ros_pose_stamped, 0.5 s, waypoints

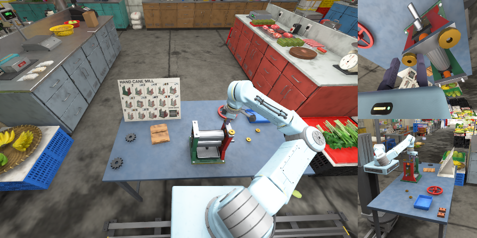R 455 -65 249, 0 -1 -100, -93 36 -1, 38. Base. Head 0 49. Camera 18 184 780, 65 0 -76, 0 -100 0
pose: {position: {x: 0.4553, y: -0.0651, z: 0.2488}, orientation: {x: 0.568, y: -0.823, z: 0.003, w: 0.000}}
gripper: {position: 0.0382}
base: {forward: 0.0000, left: 0.0000, turn_left: 0.000}
head: {pan: -0.002, tilt: 0.860}

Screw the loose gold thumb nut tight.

pose: {position: {x: 0.4560, y: -0.0656, z: 0.2487}, orientation: {x: 0.568, y: -0.823, z: 0.004, w: -0.001}}
gripper: {position: 0.0182}
base: {forward: -0.0001, left: 0.0000, turn_left: 0.000}
